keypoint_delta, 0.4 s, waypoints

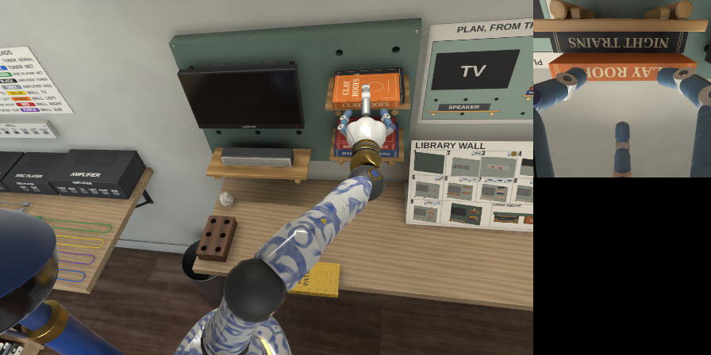R 136 610 762, 17 0 99, -85 -50 15, 80, tips 0 -48 146, 41 24 147, -41 24 147. Base. Camera 1186, -13 73 67, 98 18 0

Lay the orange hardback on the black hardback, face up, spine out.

R498496501507502497498499500t500499500i500500500m500500500 B500500500
